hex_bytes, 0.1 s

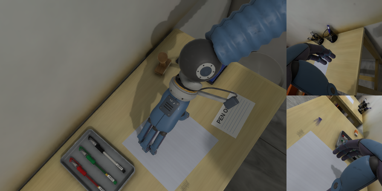R 11 623 187, -2 100 -2, -72 -3 -69, 116, tips 15 -26 139, 23 109 142, 6 109 142, -11 110 137. L -305 430 -396, 0 100 0, 100 0 8, 116, tips 15 27 139, 23 -111 142, 6 -111 142, -10 -112 137. Camera 670, -9 90 43, 100 10 0

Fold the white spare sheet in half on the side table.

8048098118008008000008008008008008008008008008008008008007FF800800800800800000800800800800800800800800800800800800
